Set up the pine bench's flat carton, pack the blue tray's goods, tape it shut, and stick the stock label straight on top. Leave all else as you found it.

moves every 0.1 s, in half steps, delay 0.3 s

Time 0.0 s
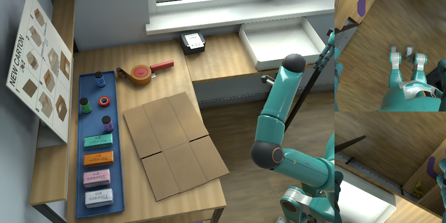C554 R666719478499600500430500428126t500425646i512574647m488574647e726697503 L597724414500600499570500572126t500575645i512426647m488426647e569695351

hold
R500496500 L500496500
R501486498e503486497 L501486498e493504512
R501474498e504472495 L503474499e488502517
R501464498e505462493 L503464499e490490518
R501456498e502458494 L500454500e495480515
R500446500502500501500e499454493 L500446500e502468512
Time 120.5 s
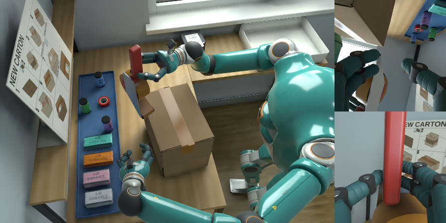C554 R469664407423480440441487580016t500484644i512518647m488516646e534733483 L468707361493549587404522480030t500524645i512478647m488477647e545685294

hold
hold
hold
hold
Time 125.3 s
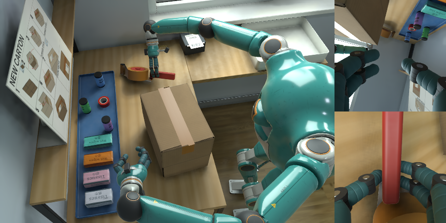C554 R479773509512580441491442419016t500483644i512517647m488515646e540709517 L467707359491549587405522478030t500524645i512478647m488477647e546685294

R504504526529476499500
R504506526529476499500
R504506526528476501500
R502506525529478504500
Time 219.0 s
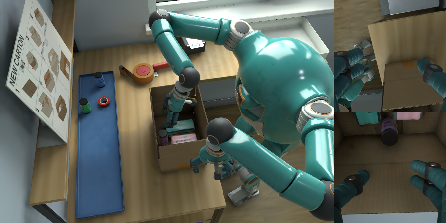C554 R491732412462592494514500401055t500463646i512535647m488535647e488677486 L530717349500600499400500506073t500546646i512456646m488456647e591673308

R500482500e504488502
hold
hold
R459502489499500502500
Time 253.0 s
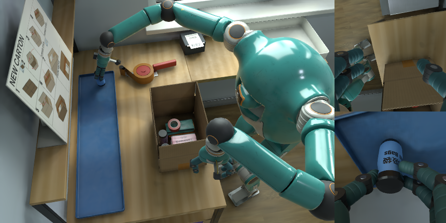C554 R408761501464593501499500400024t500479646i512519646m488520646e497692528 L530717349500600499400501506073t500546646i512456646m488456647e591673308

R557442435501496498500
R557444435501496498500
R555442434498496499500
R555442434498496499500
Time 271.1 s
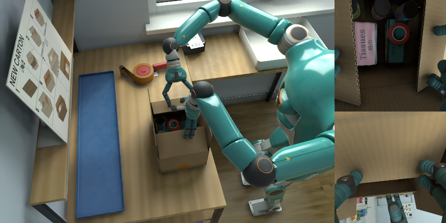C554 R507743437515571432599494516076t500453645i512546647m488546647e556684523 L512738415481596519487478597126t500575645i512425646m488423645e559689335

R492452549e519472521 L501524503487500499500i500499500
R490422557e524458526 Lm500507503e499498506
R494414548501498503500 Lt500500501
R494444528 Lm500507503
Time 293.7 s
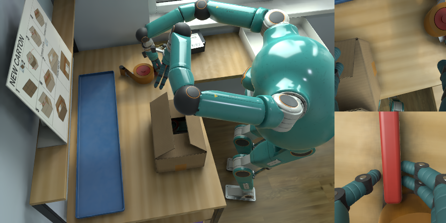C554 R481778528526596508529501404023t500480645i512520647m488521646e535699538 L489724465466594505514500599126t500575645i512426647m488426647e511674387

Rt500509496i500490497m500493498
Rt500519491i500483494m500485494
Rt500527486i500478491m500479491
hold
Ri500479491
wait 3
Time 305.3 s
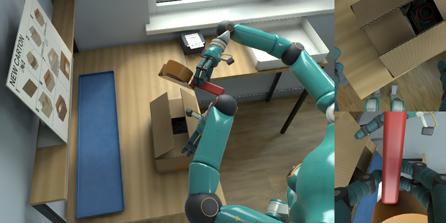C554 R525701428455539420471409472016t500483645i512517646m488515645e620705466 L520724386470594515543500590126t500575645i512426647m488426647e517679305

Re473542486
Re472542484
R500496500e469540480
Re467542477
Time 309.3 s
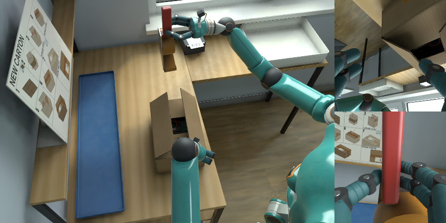C554 R495675474402488485486490598016t500483645i512517646m488516645e604728455 L520722371523584549413496548080t500549646i512452646m488452647e513690269

R507552529465504506500 L471508537506474492500
R508554527463504506500 L470508539504476491500
R508556527463502506500 L470506539506476492500
R508556527465502506500 L469506541506474492500
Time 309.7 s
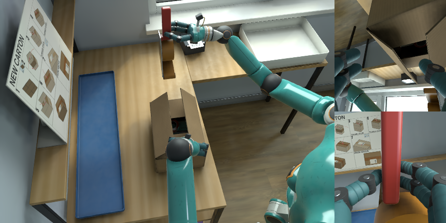C554 R495684480402483491489512599016t500484645i512517646m488516645e605734453 L514723377520581555405501532080t500549646i512452646m488452647e513691271

R508552527467504505500 L471506537504476491500
R504532517480502502500 L481504522502486494500
R502508505
R501496498
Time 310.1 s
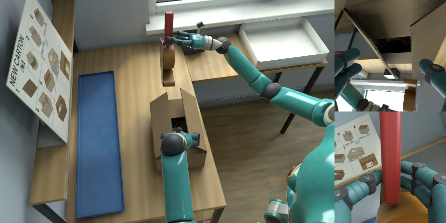C554 R497698487403477500491541591016t500484644i512517646m488516645e608746448 L507725387514578561401508512080t500549646i512452646m488452647e512693279

hold
hold
hold
R497526516489498495500 L501534503
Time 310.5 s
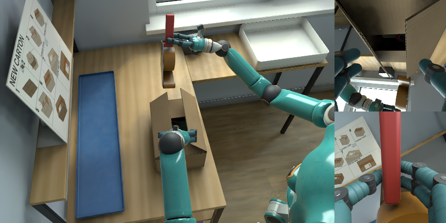C554 R497699488403477501491544590016t500484644i512517646m488517645e608746448 L506725388513577562401509511080t500549646i512452646m488452647e511694279

R496556533478496490500 L504570506502500501500e498528495
R495570541472494488500 L503588508e498536495
R497564538474494491500 L502582505e498534499
R495556531475496491500 L501574503
R497544523478498495500 L502562501i500502501
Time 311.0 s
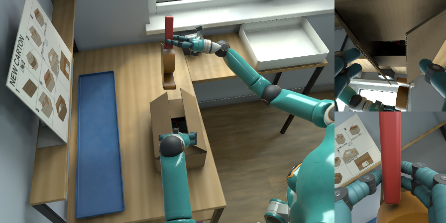C554 R497707492402482501491553584016t500484644i512517646m488517645e608746448 L506734389513577563401508510080t500549646i512451646m488452647e511698279

R497522512486500498500 L501546498
R498508504
L501518498t500502500i500501501
hold
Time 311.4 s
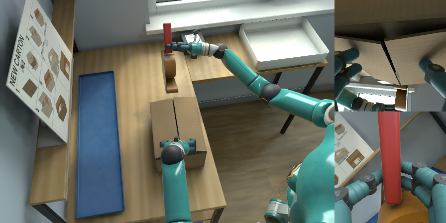C554 R496719498401487501492567574016t500484644i512517646m488517645e606745448 L506747390513576564401508511079t500548646i512452646m488452647e511703279

hold
Lt500502500
R497498501 Lt500503500
R497498503
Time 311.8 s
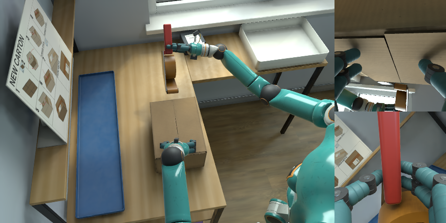C554 R496719498401487501492568573016t500484644i512517646m488517645e607745448 L506747390513576564401508511079t500548646i512452646m488452647e511703279

hold
Li500500501
Lt500503500
hold
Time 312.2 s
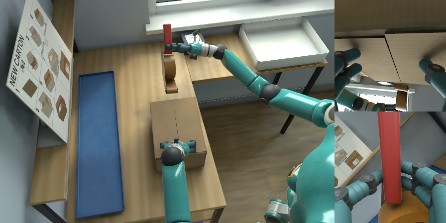C554 R496719499401487501492568573016t500484644i512517646m488517645e606744448 L507747390513576564401508511079t500548645i512453646m488452647e511703279

R499496502 L498516499
Re502506505 Lt500504500e497508501
R498498499e500516509 Le496516500
R498504499e500522509 L500518500i500500501e496520500
R499500502e500516509 L500520500e496516500
R499498502e500508504 Li500499501e497512501
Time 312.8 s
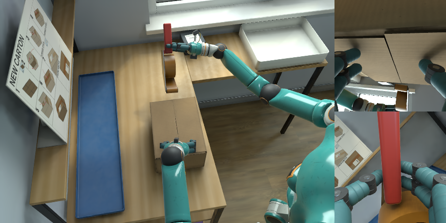C554 R496719499401487501492567573016t500484644i512517646m488517645e606746449 L506747390513576564401508511079t500548645i512452647m488452647e510705279

hold
Lt500504500
hold
hold
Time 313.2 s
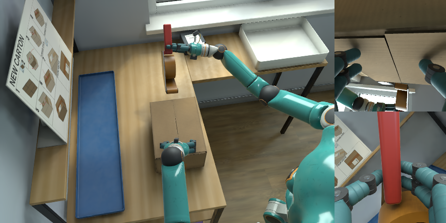C554 R496719499401487501492567573016t500484644i512517646m488517645e607749450 L507747390513576564401508511079t500549645i512453647m488452647e510706279

R497502501 L499528497496498500500
R497504501 L499536497t500505500
L499538497493498501500i500498501
R497502501499500497500
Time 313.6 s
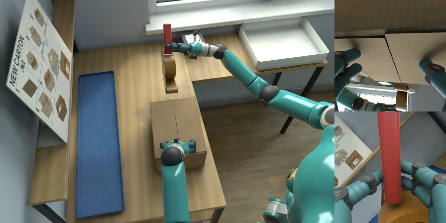C554 R496719499401487501492567573016t500484644i512517646m488517645e606749450 L507747390513576564401508511079t500549645i512452647m488452647e510706279

hold
L499538497496498500500
hold
hold
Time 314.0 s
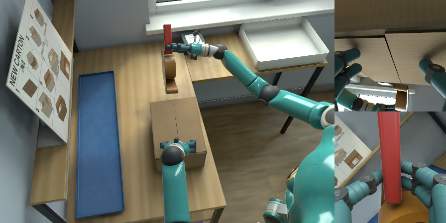C554 R496719499401488501493567573016t500484644i512517646m488517646e607749450 L507747390513577563401508511079t500548645i512452646m488452647e510706279

hold
Lt500506500
R495502502
hold
Li500498502
hold
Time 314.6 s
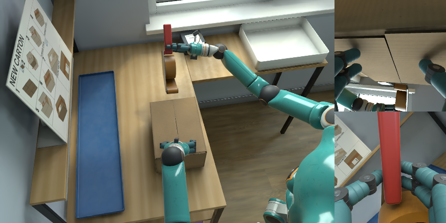C554 R496719499401488501493567574016t500484644i512517646m488517645e607748450 L507747390513576563401508511079t500548645i512452646m488452647e510706279

hold
R496538509483500499500 Li500497502
R495572517468502499500 Lt500507500
R495590522460502496500
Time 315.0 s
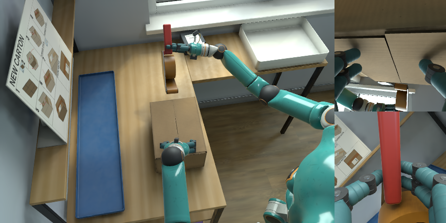C554 R496720499401488501493567573016t500484644i512517646m488517646e606748450 L507747390513576563401508511079t500549645i512452646m488452647e510706279

R495584522460502496500t500524489i500478491m500480492
R496586520460500496500
R496584520462500497500
R495584522462502497500 Li500496501
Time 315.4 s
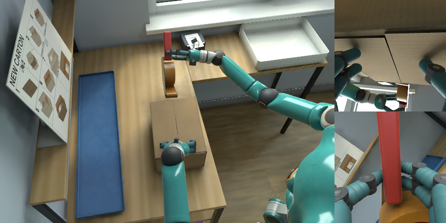C554 R496736502401490505495584554016t500485644i512517646m488518646e605752447 L507747390513576563401508511080t500549645i512453647m488452647e510706279

R495580522465502496500
R496548514477502497500
Rt500523489m500478491
R497502503496500498500 Li500496501
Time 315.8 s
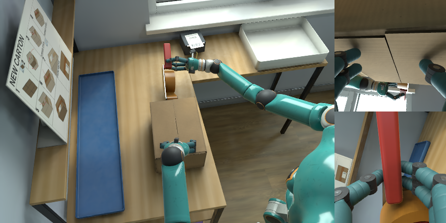C554 R495755506400494508497596529016t500485644i512518647m488518646e602749446 L507747390513576563401508511080t500549645i512453647m488452647e510706279

R497502503
hold
R497504501 L499538497
R497508497494500499500
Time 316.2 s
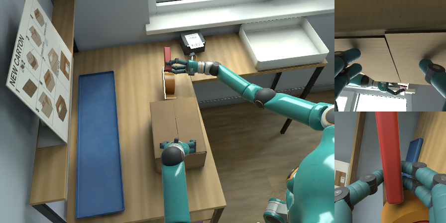C554 R495756507400495508497597526016t500486644i512518647m488519646e601748446 L507747390513576563401508511079t500549646i512452647m488452647e510706279

R498512490489500500500 Li500495501
R497510486 Lt500508500
R498506484496500500500
R499502482
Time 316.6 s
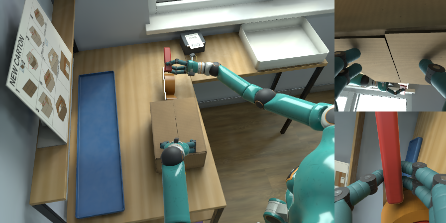C554 R495757506400495508498597524016t500486644i512518647m488519646e601749446 L507747390513576563401508511080t500549646i512452646m488452647e510706279

R498500484
R498502490
Lt500508499
R496504494
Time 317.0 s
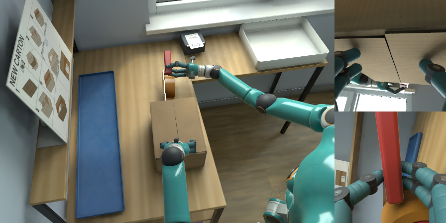C554 R496758502400496509498598522016t500486644i512518647m488519646e604755443 L507747390513576563401508511080t500549646i512452646m488452647e510706279

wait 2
R496518500486498498500 Lt500507500
R496528505473498497500
R496514505475498498500
R496496500484500497500 Lt500506500
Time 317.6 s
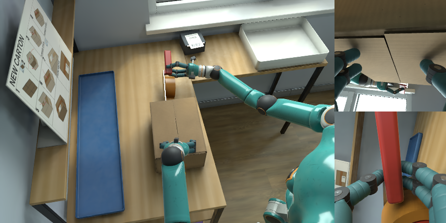C554 R496758502401495509497598521016t500486644i512518647m488519646e604756443 L506747390513576563401508511081t500550645i512452646m488452647e510706279

R496490494492500499500t500522490i500477490m500476490
R498496490
R498502490
R497500492
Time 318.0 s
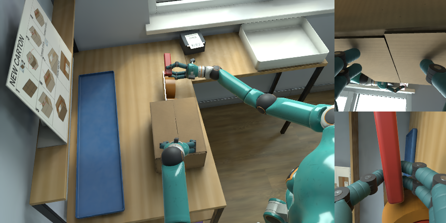C554 R495760503400498509499600508016t500486644i512518647m488519646e605756443 L506747390513576563401508511081t500550645i512452646m488452647e510706279

R494488498500498500500
R495476502504498500500 Lt500505500i500495502
R497476503500498500500
R497482501492500499500
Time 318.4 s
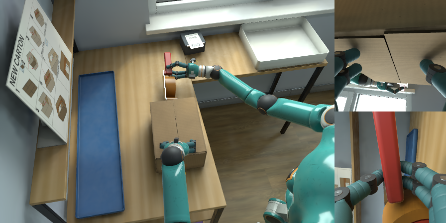C554 R496759503400498510499600508016t500485645i512518647m488519646e605756443 L506747390513576563401508511081t500550645i512452646m488452647e510706279

R497490497
R498496490496500500500
R498500490
R495498491500498500500 Lt500504501
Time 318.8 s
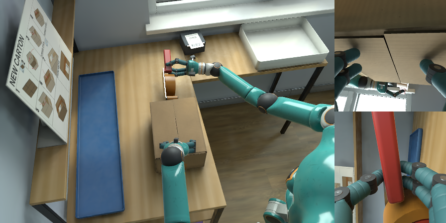C554 R495754503400499509499600507016t500485645i512517647m488519646e606756444 L506747390513576563401508511081t500550645i512452647m488452647e510706279

R494474498513498501500
R495446502527498503500 Li500496501
R496430500533500504500 Lt500504500
R498428499533500504500
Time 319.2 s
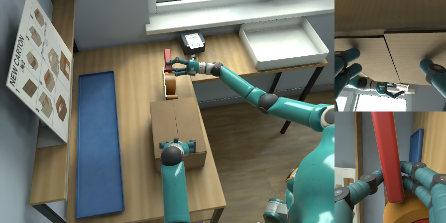C554 R496753503400498510499600508016t500485645i512517647m488519646e607756444 L506747390513576563401508511081t500549645i512452647m488452647e510706279

R501432494533500504500e511488516
R500436489533500504500
R500442480533500504500 Li500496500
R500448470533500504500
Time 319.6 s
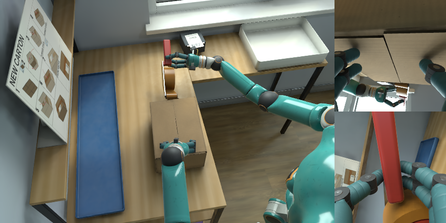C554 R495738502401493508496594534016t500485645i512517647m488519646e607753447 L506747390513576564401508510080t500549646i512451647m488452647e510706279

R502452466533500504500 Li500497500
R501450468533500504500
R499452467533500504500 Li500497501
R500452465533500504500
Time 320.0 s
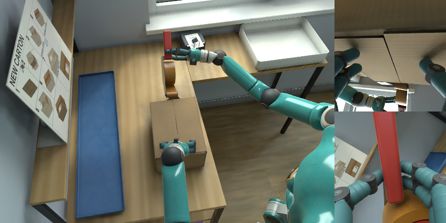C554 R496725496401489505494581558016t500485645i512517647m488519646e610753448 L506747390512576564401508510081t500549646i512451646m488452647e510706279

R502454466533500504500 Lt500503500
R503452464535498504500
R502462455535498504500 Li500498502
R502472446535500504500
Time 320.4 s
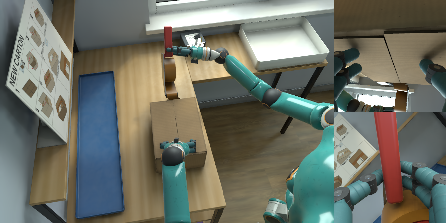C554 R497715490401486503493566575016t500485645i512517647m488519646e611753449 L506747390512576564401507510081t500549646i512451646m488452647e510706279

R501478442533500504500
R504476441533500504500
R505480439535500504500
R504480441535500504500
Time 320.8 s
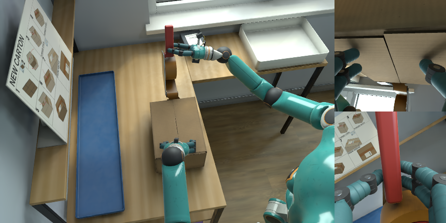C554 R498706478402482498491540591016t500485645i512517647m488518646e613754450 L506747390512576564401508510081t500549646i512451646m488452647e510706279

R503478438535498504500 Lt500502500
R502478440536498503500
R502478440536500503500 Li500499502
R504478445533500504500
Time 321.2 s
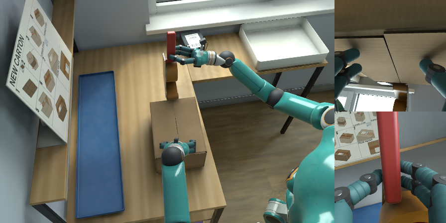C554 R499701465402481493490514599016t500484645i512517646m488517646e615755450 L506747390513576564401508510081t500549646i512451646m488452647e510706279

R502488466521500502500
Rt500524488i500479491m500480491
R496502500 Li500499501
R497500501500498500500 Lt500502500
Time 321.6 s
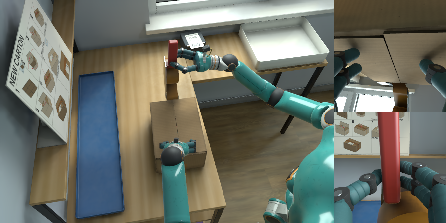C554 R501696452402481488490489599016t500484646i512517646m488516646e615754451 L506747390513576564401508510081t500549645i512451647m488452647e510706279

R497500501
hold
Lt500501500
R496506498
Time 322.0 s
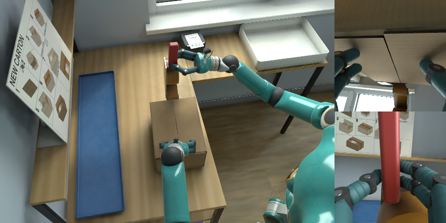C554 R501696451403481487489488599016t500484646i512517646m488516646e615754451 L506747390513576563401508510081t500549645i512451647m488452647e510706279

R497510497498502499500 Li500500501
R498516499
R497516501
R497518501
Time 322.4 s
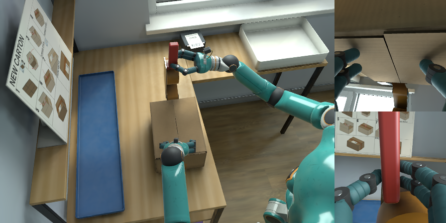C554 R501697451403481488490488599016t500484646i512517646m488516646e615755450 L506747390513576563401508510081t500549645i512451646m488452647e510706279

R497516501
R497510501
hold
Lt500500501
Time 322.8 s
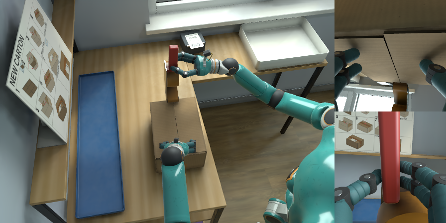C554 R501700451402481488490489599016t500484646i512517646m488516646e616756450 L506747390513576563401508510081t500549645i512451646m488452647e510706279

Li500501502
hold
R497508503
R497510503t500525487
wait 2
R494512519490500498500
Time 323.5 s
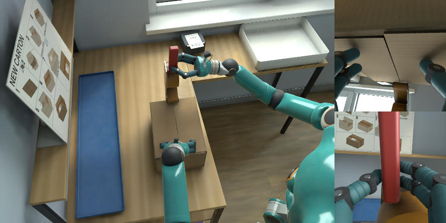C554 R501700451403481488490489599016t500484646i512517646m488516646e617757450 L506747390513576564401508510081t500549646i512451647m488452647e510706279

R492514538480500496500
R491516546476500496500
R493516541480500496500
R495514517503500499500
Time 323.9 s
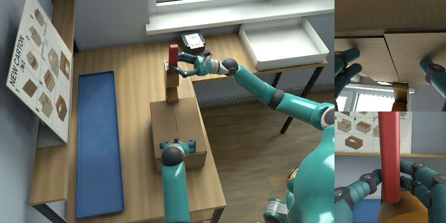C554 R500701455402481490490497599016t500484646i512517646m488516646e616756450 L506747390513576564401508510081t500549646i512452647m488452647e510706279

R498512490523500501500 Li500501501
R500512459522500501500m500482492
R503512434 Lt500499500i500502501
R500516424
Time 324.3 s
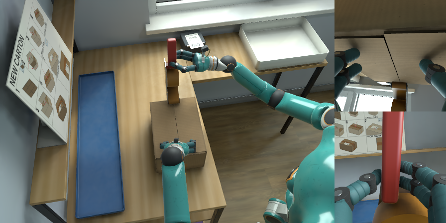C554 R500702459402481490490500600016t500484646i512518646m488516645e616756450 L506747390513576564401508510081t500549646i512452647m488452647e510706279

R500516424 L499534497
R500514424 L496512489t500499500
R503514429 L492490483
R500512454 L491486485
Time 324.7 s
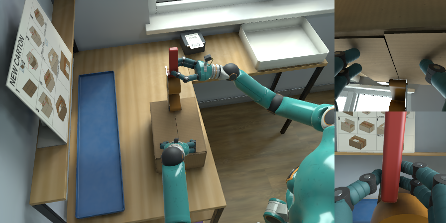C554 R501702445403480489490494599016t500484646i512518646m488516645e616760447 L506747390513576564401508510081t500549645i512452646m488452647e510706279

R499510482
Ri500476490m500484493 Li500499499
hold
R498508499504500500500 L496500500t500496500i500502499m500504500
